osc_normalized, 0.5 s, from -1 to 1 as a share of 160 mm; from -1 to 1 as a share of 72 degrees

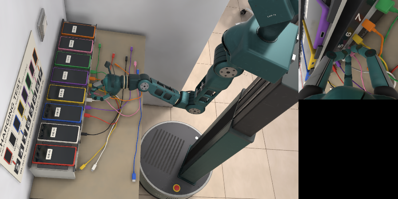R 539 171 66, 67 36 -65, -58 -30 -76, 5, tips 0 0 150, 14 8 154, -13 8 153. Base. Camera 205 733 1228, 7 -49 -87, -89 -41 17

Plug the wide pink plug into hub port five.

[0.012, -0.003, 0.013, 0.000, 0.000, 0.000, 1.00, 0.000, 0.000, 0.000, 0.000, 0.000, 0.000, 0.000, 0.000, 0.000, 0.000, 0.000, 0.000]
